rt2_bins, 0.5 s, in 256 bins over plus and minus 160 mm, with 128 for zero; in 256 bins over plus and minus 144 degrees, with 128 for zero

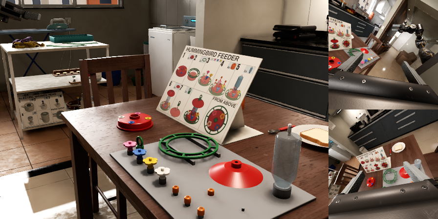R 471 -495 519, 86 1 -51, -15 -95 -27, 110. L 443 98 411, 11 -99 -7, -92 -13 36, 110. Base. Camera -30 -921 422, 71 63 -31, 67 -75 0

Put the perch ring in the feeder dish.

0 154 114 75 135 131 128 0 128 128 128 128 128 128 0 128 128 128
